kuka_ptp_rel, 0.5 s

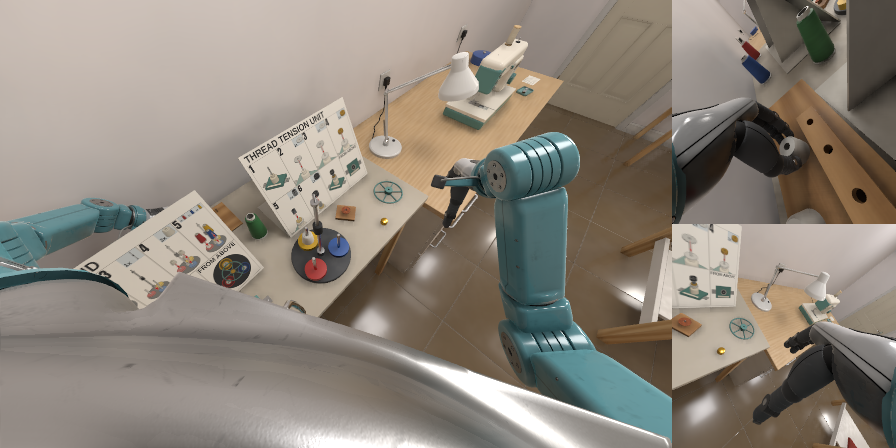R joints 32 9 -28 120 5 -110 30, 456 -123 1143, 0 0 -100, 100 0 0, 96, tips 15 -12 123, 21 106 124, 4 106 125. L joints 2 67 -34 47 144 -42 -95, 303 613 887, 0 0 -100, -93 38 0, 28, tips 15 -23 124, 24 -66 126, 6 -66 125. Torso joints 487. Base. Head 17 58. Camera 89 21 1531, 51 16 -84, 30 -95 0

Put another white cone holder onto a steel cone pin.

R: PTP_REL {A1 -0.09, A2 0.05, A3 0.02, A4 -0.14, A5 0.02, A6 0.21, A7 -0.01}
L: PTP_REL {A1 -10.26, A2 6.53, A3 9.84, A4 12.10, A5 -3.49, A6 1.90, A7 7.09}
L: GRIP(12.7)
L: SET_thumb({thumb_x 0.0, thumb_y -1.7, thumb_z -0.3})
L: SET_index({index_x -0.2, index_y 1.3, index_z 0.2})
L: SET_middle({middle_x 0.0, middle_y 1.4, middle_z -0.5})
